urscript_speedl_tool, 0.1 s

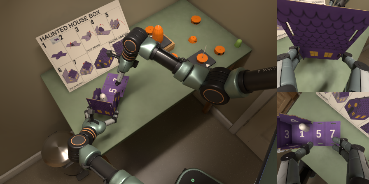R -117 775 531, -35 94 0, 20 7 98, 50, tips 0 -34 145, 12 33 147, -12 33 147. L -181 832 391, 21 53 82, 97 -6 -22, 93, tips 0 52 146, 12 -58 147, -12 -58 147. Base. Camera 931, -4 86 50, 100 4 0

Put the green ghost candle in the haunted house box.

speedl(in_tool([-0.179, 0.151, -0.044, -0.02, -0.21, -0.20]), a=5) # right
rq_move(153) # right
set_thumb([0.000, 0.000, 0.000]) # right
set_index([0.000, 0.000, 0.000]) # right
set_middle([0.000, 0.000, 0.000]) # right
speedl(in_tool([0.000, 0.012, 0.008, 0.00, 0.00, 0.00]), a=5) # left
rq_move(97) # left
set_thumb([0.000, 0.000, 0.000]) # left
set_index([0.000, 0.000, 0.000]) # left
set_middle([0.000, 0.000, 0.000]) # left
set_base([0.000, 0.000, 0.00])
